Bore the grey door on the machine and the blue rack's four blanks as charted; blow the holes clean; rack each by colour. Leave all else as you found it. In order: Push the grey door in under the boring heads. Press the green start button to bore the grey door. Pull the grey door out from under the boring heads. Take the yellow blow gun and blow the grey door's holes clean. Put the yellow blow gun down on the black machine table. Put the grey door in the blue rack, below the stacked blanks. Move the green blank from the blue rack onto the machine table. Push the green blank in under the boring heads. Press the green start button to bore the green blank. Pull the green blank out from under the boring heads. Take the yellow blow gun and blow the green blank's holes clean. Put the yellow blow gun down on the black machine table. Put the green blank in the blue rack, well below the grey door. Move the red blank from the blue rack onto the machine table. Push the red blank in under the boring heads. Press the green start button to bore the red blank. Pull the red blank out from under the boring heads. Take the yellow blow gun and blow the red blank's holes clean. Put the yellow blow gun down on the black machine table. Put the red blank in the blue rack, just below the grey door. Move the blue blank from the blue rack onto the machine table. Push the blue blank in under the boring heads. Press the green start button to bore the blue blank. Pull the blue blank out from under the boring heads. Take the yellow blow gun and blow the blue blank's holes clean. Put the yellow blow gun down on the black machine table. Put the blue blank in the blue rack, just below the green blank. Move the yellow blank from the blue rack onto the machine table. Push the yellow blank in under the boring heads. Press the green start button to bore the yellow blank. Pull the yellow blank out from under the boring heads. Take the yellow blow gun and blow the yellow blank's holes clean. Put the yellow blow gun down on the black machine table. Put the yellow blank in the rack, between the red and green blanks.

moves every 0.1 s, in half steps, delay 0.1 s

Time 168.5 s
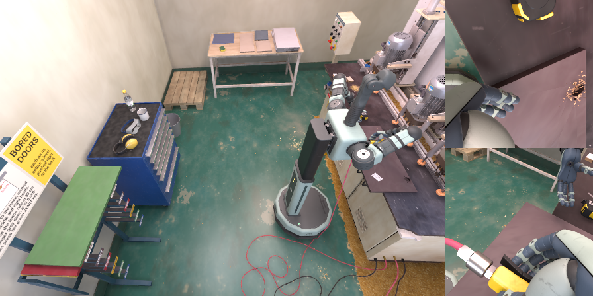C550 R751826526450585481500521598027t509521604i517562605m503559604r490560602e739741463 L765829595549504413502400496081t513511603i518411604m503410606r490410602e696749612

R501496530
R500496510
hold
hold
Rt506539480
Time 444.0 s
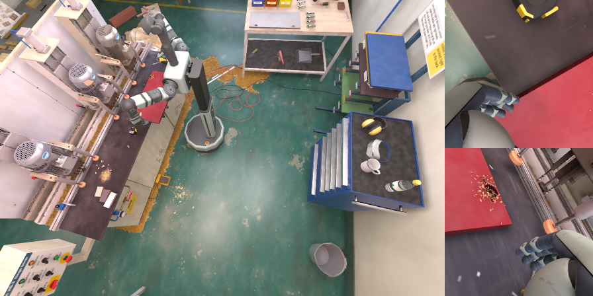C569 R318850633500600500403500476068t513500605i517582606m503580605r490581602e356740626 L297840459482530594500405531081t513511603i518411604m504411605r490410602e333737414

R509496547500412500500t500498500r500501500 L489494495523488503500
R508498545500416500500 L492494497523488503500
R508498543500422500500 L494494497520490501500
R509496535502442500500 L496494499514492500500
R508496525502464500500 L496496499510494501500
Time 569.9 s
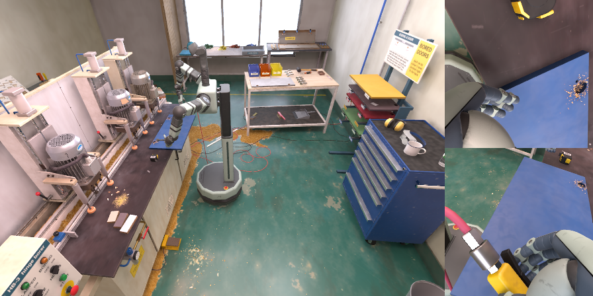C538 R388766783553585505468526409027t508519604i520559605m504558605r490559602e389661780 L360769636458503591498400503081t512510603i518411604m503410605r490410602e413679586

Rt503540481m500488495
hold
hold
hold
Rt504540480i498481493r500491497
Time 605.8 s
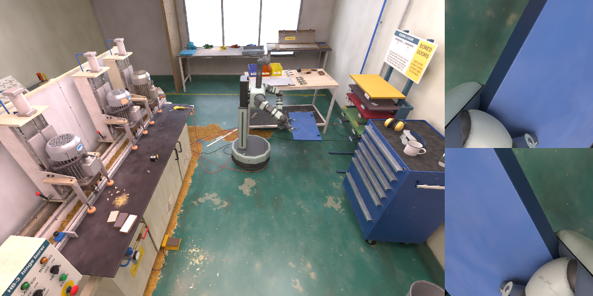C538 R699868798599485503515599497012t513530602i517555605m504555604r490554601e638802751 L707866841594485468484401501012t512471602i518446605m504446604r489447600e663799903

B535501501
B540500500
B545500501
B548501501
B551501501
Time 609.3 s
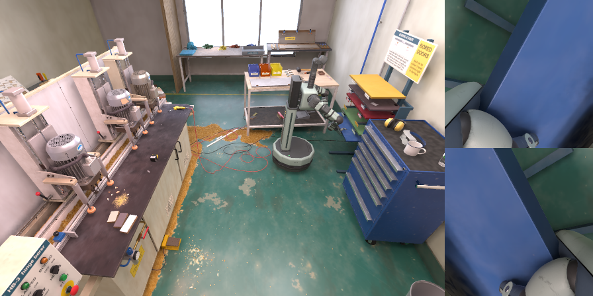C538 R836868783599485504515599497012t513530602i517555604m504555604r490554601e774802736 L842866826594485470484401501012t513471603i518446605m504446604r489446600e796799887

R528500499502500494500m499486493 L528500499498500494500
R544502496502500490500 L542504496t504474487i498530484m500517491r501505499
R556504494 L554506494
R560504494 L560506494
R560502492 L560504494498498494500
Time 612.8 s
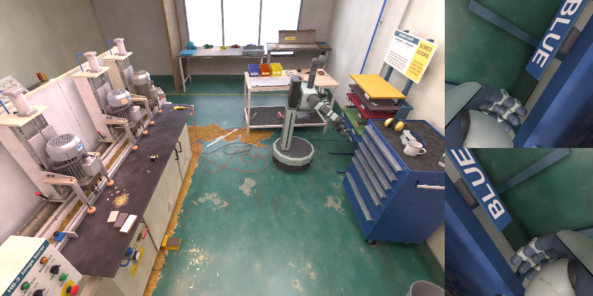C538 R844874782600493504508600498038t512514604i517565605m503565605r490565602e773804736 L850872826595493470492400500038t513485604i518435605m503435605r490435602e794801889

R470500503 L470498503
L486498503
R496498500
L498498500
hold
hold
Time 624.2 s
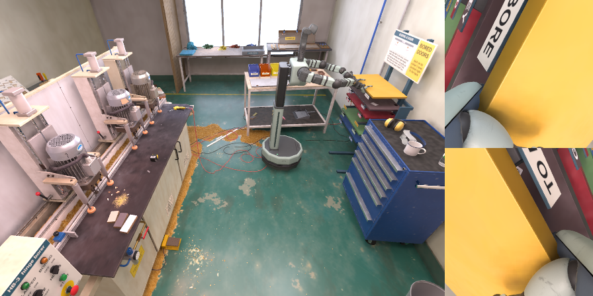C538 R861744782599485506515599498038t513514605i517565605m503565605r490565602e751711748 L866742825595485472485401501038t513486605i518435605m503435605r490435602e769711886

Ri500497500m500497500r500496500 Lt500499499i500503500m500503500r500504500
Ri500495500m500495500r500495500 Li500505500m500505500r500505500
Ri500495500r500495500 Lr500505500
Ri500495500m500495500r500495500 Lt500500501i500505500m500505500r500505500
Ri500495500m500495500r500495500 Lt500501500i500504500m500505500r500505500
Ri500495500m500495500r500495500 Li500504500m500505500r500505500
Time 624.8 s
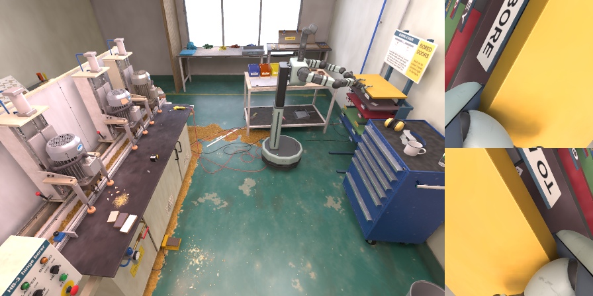C538 R861744782599485506515599498032t513514605i517559605m503559605r490558602e751711748 L866742825595485472484401501032t512486604i518441605m503441605r490442602e769711886

Ri501500500m500498500r500495500 Li500505500m500505500r500505500
Rt501519496i500491498m500496499r500497499 Lt500499500m500505500r500505500
Rt503535488i499482494m501492497r500495498 Lt500498500i499500500m500500499
Rt505542479i499475489m501487494r501492497 Lt501480497i499508497m500504498r500503499
Rt503528485i499475488m501487494r501491497 Lt503464489i499517493m500509496r500505498
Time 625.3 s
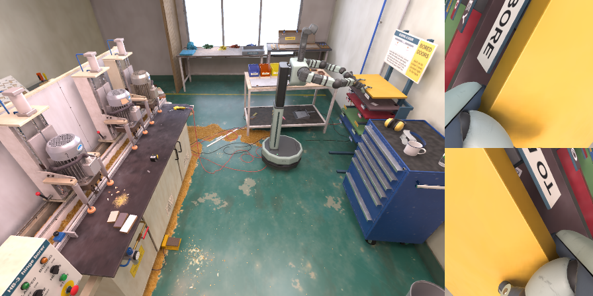C538 R861744782599486506514599498013t514530602i517556605m503556605r489555602e751710748 L866742825595485472485401501029t512487604i517444605m503445605r490447603e769711886

Rt504529484i500472487m500483493 Lt505459481i499524489m501513494r501508497
R498498500502500494500m500484494 L496504500498500496500t504472486i500524489m501514494r501509497
R498496500502500490500 L496504500498500492500
R500490500502500488500 L498498502498500488500m500513494
R498480500501500486500 L496488502495500486500
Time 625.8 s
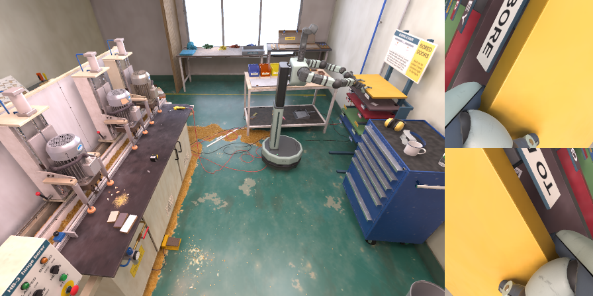C538 R861745782599486506514599497012t514530602i519555605m502555605r490554602e751710748 L866742825595485472485401500012t513471602i515446604m504447604r490447602e769711886

R490470500501500484500 L486478503493500486500i502524489r501509496
R472460503501500484500 L470466503493500486500
R446456506t503528485m502484493 L446462506
R422460511504500488500 L422464511494502488500t502475487
R410472511 L410470511
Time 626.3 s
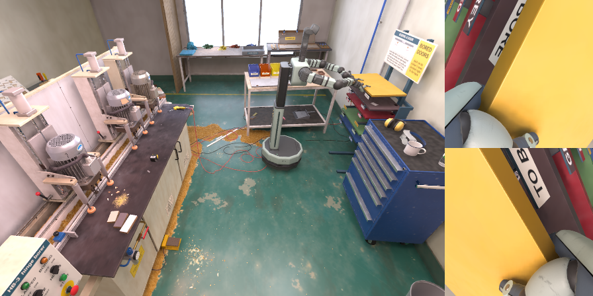C538 R854740783598482506518598496012t514530602i519555605m503556605r490555602e748709742 L860739826594481472481402500012t514471602i516446605m503446605r490447602e768710893

R408484511 L410480511
R412492511504502492500 L414486511
R412494511e471520467 L414488511
R414492511 L416486509
R416490509 L416484509498502494500
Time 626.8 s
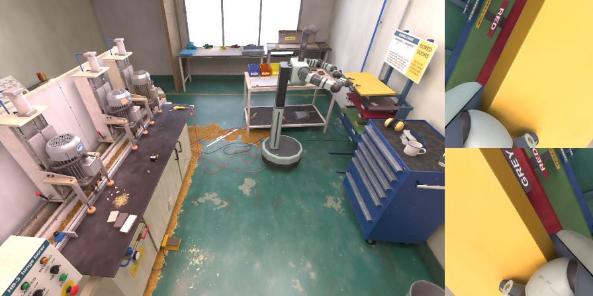C538 R831738786598481506519598496012t514530602i519555605m504556605r490555602e740712730 L836737829594481471480402501012t513471602i516445605m503446605r490447602e764712906

R426488509 L428484509
R446488508t503527486i497471487m500483492r501490496 L448484506t501476488r500509497
R470488505 L470484503
L488486502496500494500
R496486502
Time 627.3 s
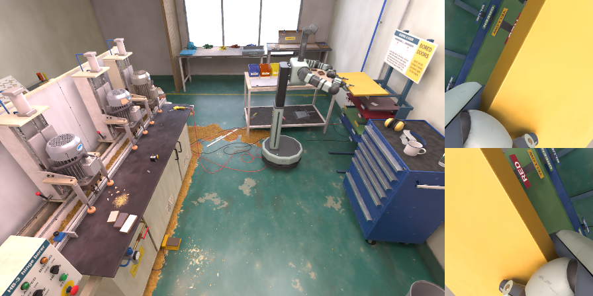C538 R817738787598481505519598497012t514530602i518555606m502555605r490555602e736715726 L823737830594481471480402501012t513471602i516445605m503446605r489447602e762717910

R494486502502500492500
hold
hold
R494484502 B499499501
B496495505
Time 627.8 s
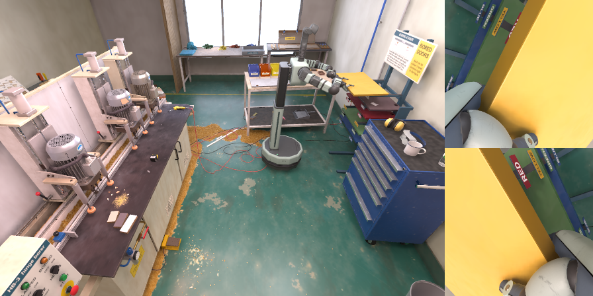C538 R817738787598481505519598496012t513530602i518555606m502555605r490555602e736715726 L823737830594481471480402501012t512471602i516445605m503446605r489447602e762717910

B492490510
Ri498471485m502482491r500491497 B487484516
B483479521
Lt501477489i501525488r501510496 B478474526
Rt503526487 B475470531
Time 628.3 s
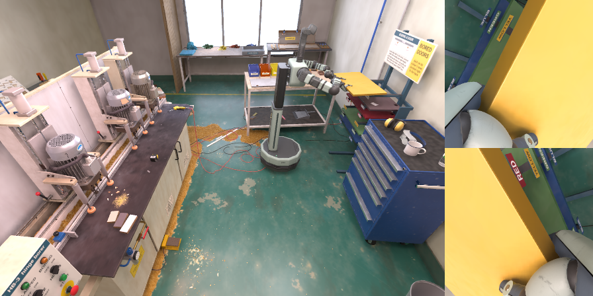C538 R813739788598481509519598497012t513530602i518555605m503555605r490555602e735715723 L817738832595481475480402501012t512471602i516445605m503446605r489447602e752717908

B472465535
L496484498 B468460540
B465456544
B463453547
B461450550
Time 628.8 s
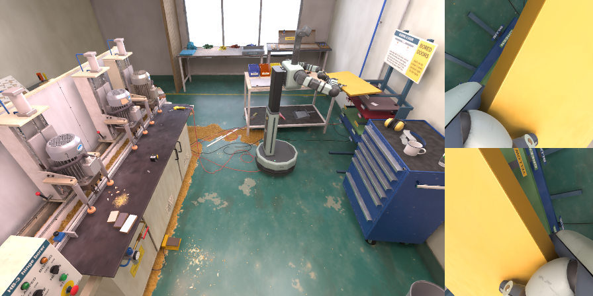C538 R800739790596481523519598500012t513530602i518555605m503555605r489555602e731715715 L798738834597481489480402498013t512471602i516446605m503446605r489447602e722717900

B460449552
B458447554
B457444555
B456443556
B457444556
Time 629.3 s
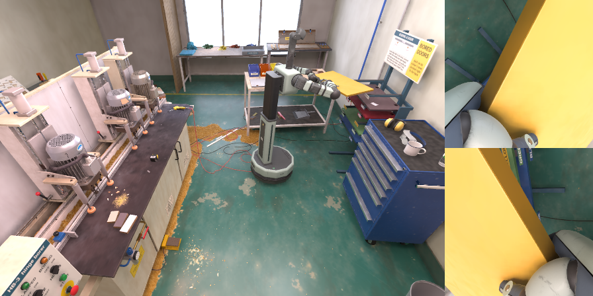C538 R778739789588481544519598504012t513530602i518555605m503555605r489555602e728715702 L766738831598481511481402493013t512471602i516446605m503446605r489447602e682717882

Lt500477490m501515493 B456444556
B456444556
B458446555
B460448552
B461449550
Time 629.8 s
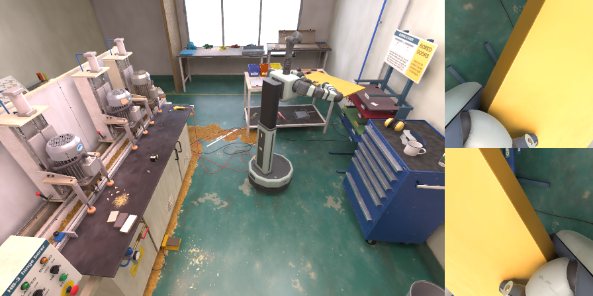C538 R760738784578481560518598508012t513530602i518555605m503555605r489555602e728715688 L740737823594481529483402490012t512471602i516446605m504446605r489447602e645717854

B462452548
B465455545
B468460541
R494484500 B471464537
B474469532
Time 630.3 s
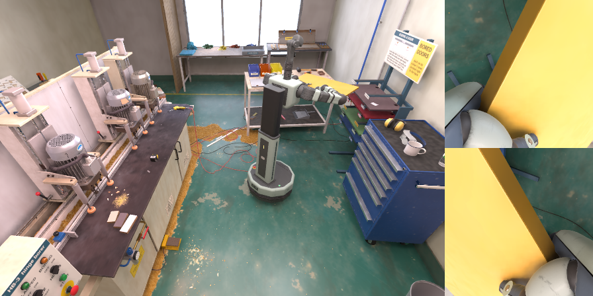C538 R745738775565481573516598512012t513530602i518555605m503555605r489555602e731715676 L717737810586481546485402487012t512471602i516446605m504446605r489447602e620717825

B478473527
B482478522
B486483518
B490488513
B494494507
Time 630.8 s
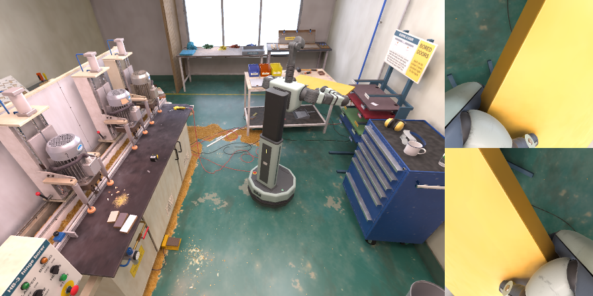C538 R738739771558481579515598513012t513530602i518555605m503555605r489555602e733715670 L708737803582481554487402485012t512471602i516446605m504446605r489447602e608717807

hold
hold
Lt500478490r501510495
hold
hold
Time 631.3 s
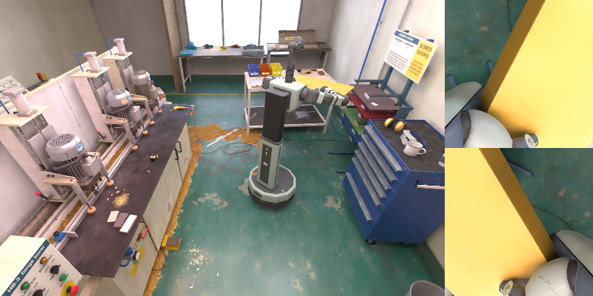C538 R737739771558481579515598513012t513530602i518555605m503555605r489555602e733715669 L707738803582481555487402486012t512471602i516446605m504446605r489447602e606717805

hold
Ri499470485m501481490r501490496
hold
hold
hold
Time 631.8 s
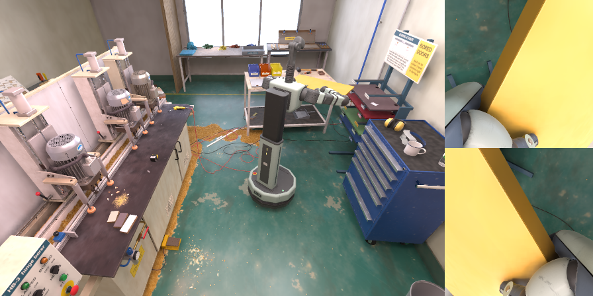C538 R737739770558481579515598512012t512530602i516555605m498555605r489554601e733715669 L706737802582481555486402485012t512471602i516446605m504446605r489447601e606717805

R494504496500500500500i501471485m506480489r502492497 L494504494500500500500
R492520494502500500500 L494520494
R490544496506498498500 L494544494502500496500
R490558498510498496500 L492556494504500492500m500515492r501508497
R486574499m503482491 L490576492504502492500
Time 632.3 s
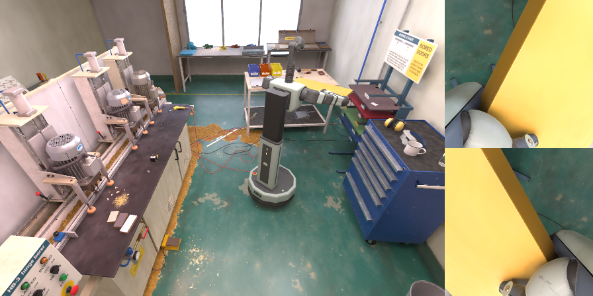C538 R736748770558483580515598510012t513530602i516555605m502555604r490554601e733716669 L706747802582483555489402487012t512471602i516446604m504446605r489448601e605717805

R488582498512498498500 L490582494504500490500
R490580498512498498500 L490578496
R492568498i500471485m497484492 L494568496504500492500
R494546500510500496500 L496546496
R494526500 L496526496504502492500
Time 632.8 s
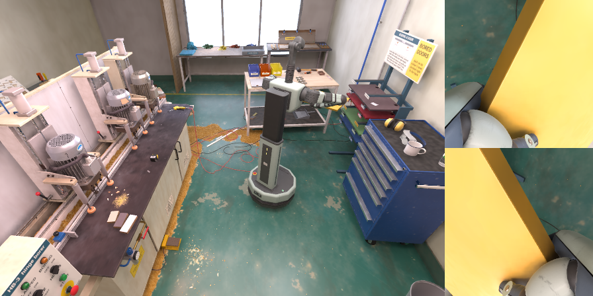C538 R734771769557482580515598511012t513530602i517554605m507555604r490554601e731717676 L704770801581481555488402485012t512471602i516446604m503446604r490447601e612714803

R494508500 L498506498
hold
L500490498502500492500
L500492496502500490500
L500492496504502490500
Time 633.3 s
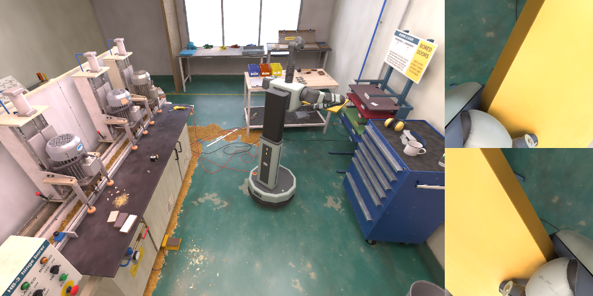C538 R733774769557481580515598512012t513530602i517554605m507555604r490554601e730719679 L703773802581480555486402485012t512471602i516445604m503446604r490447601e615715802

hold
hold
Rt504527487m497483492r500493497
hold
B500500501
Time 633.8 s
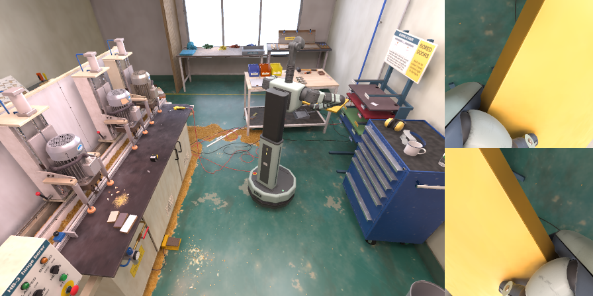C538 R733774769557481580515598512012t513530603i517554605m504555604r490554601e730719679 L703773801581479554485402484013t512471602i516445605m503446604r490447601e615715802

B500501505
B500503510
B500504516
B500506522
B500507527
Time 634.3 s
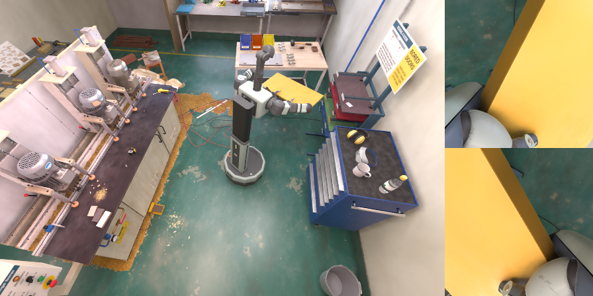C556 R669847639560481578516598512012t513530603i517554605m501555604r490554601e662791548 L640845672583479552485402485013t512471602i516445605m503446604r490447601e553787675

B500508531
B499509536
B499510542
B500511547
B500513551
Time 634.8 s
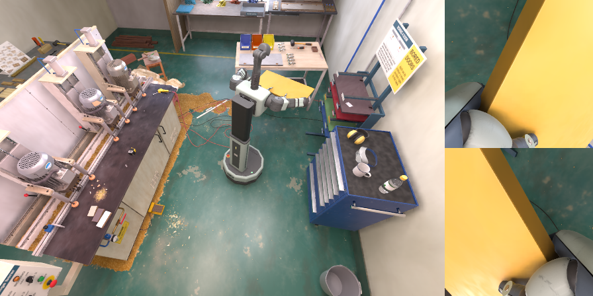C556 R653847659548481585514598514012t513530603i517554605m501555604r490554601e659791566 L619845687575479563487402483013t512471602i516445605m503446604r490447601e534787679

B499514555
L498492498503500492500 B499515558
L498490496 B499516563
L498490496503502492500 B499517567
Rt503527486i499471484m503482491r500494498 B499517569
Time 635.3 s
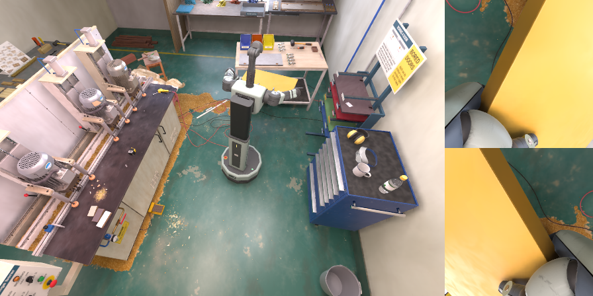C556 R621847686528481594510598517012t513529603i517554605m501555604r490554601e649791596 L582845706559479578491402480013t512471602i516445605m503446604r490447601e503787679

B499518572
B498519577
R498492498508500501500m501483492 L500492496503500494500 B498519578
B498520580
B499520581
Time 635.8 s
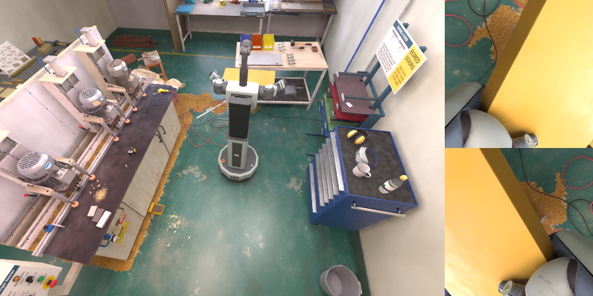C556 R574847709500481598504598519012t514530603i518554605m505555604r490554601e627791630 L531845718534479592496402479012t512471602i516445605m503446604r490447601e463787668

B499520582
B498521585
B498521584
B498522586
L499490494506502495500 B498521585
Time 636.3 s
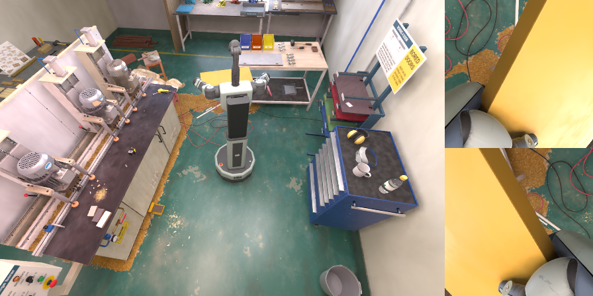C556 R516847718469481593498598519012t514530603i518554605m505555604r490554601e592791659 L472846712503479598503402479012t512471602i516445605m503446604r490447601e424787644

B498521585
L502490496506500497500 B498521583
Lt502478490i500525488 B499521583
B499520581
B498519579
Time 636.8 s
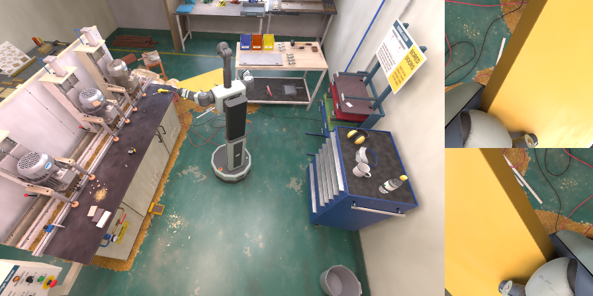C556 R457847707441481578492598518012t514530603i518554605m505555604r489554601e548791676 L418845688472480594508402481012t512471602i518446605m503446604r490447601e393787607

Li498524489 B498519578
L504490496506500499500 B499519575
Li497523490 B499519573
L502494500504500502500i496522491 B499518570
L502494498 B499516565
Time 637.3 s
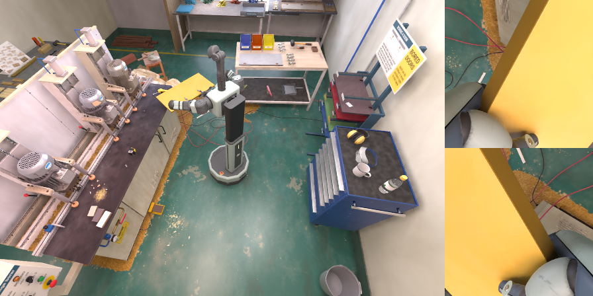C556 R410847682421481558487598514012t514530603i518554605m505555604r489554601e505791679 L378845653446481582512402485012t512471602i523446605m503446604r490447601e377787567

Li493520492 B499515562
B499514559
B499513554
Lt503478490i497524488m501515493 B499513550
Li498525488 B499512546
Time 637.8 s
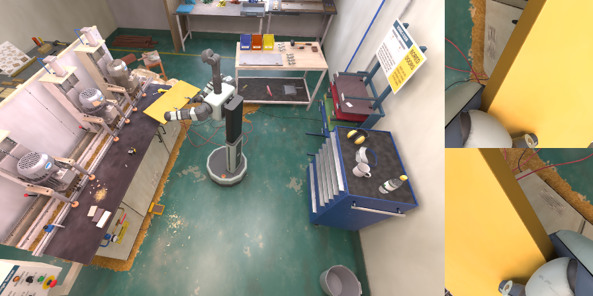C556 R380847654410482539485598511012t514530603i518554605m505555604r489555601e473791672 L355846618429481568516402488013t512471602i518445605m503446604r490447601e373788534

B500510541
B500509536
Li496523490 B500508531
L504490502502500504500 B500506526
B500505521
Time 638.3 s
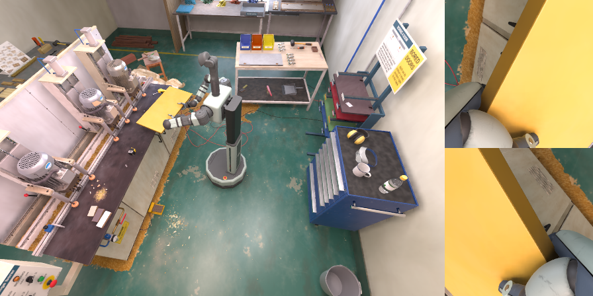C556 R364847633405481526483598509012t514530603i518554605m505555604r489555601e452791663 L345846594420481557517402491013t513471602i520445605m504446604r490447601e375788512

L504492502505500506500i497524489 B500504515
B500503510
B500501505
L504490502505500506500i499526488 B505497509
L504490502505500508500 B515491523
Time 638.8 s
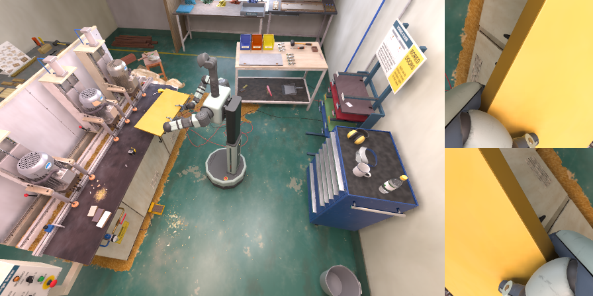C556 R360847627404481522483598508012t514530603i518554605m505555604r489555601e445791659 L342846587418480554518402492013t513471602i517445605m504446604r490447601e376788504

B527484541
B536480553
B540479558
B538480556
B531483547
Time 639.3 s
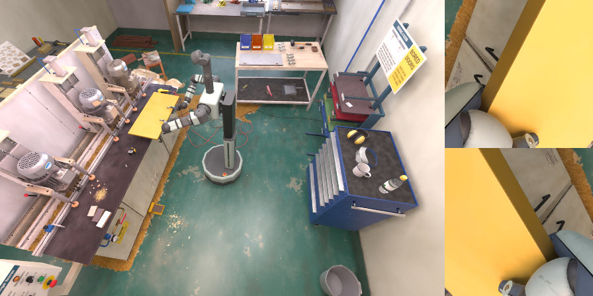C556 R335847619402481504482598505012t514530603i518554605m505555604r489555601e418791665 L325846577410480539520402496013t513471602i519445605m504446604r490447601e374788502

B521488532
hold
L510488497505500510500
hold
hold
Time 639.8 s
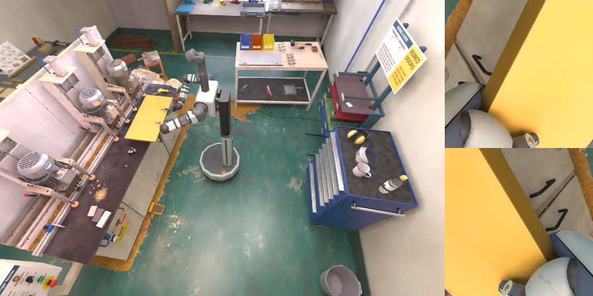C556 R326846613402481497481598504012t513530603i518554605m505555604r489555601e400791666 L319845570408479532521402496013t513471602i519445605m504446604r490447601e372787500

hold
hold
hold
hold
hold
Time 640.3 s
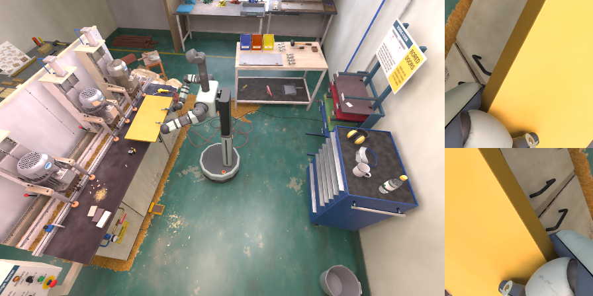C556 R325847613402481497481598504012t513530603i518554605m505555604r489555601e400791666 L318846570408479532521402496013t513471602i519445605m504446604r490447601e372787500

L504490500503498508500
R504496502500500500500 L504496500503500506500
R503506508 L501506508
R502520518499502506500 L498518516505502506500
R501540530499504508500 L493536531505504508500
